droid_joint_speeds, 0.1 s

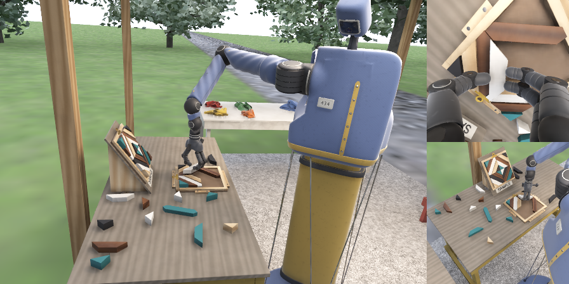R joints 78 123 -118 125 -54 -15 3, 141 -706 904, 0 0 -100, 14 99 0, 25, tips 0 -25 159, 15 23 160, -15 23 160. Torso joints 866. Base. Camera 1479 119 1659, -83 -44 -35, -49 87 6

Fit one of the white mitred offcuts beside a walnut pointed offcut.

[0.00, -0.03, -0.03, 0.00, 0.02, -0.02, 0.03, 0.93, 0.000, 0.000, 0.000, 0.000, 0.000, 0.000, 0.000, 0.000, 0.000, 0.000, 0.000, 0.000, 0.00]
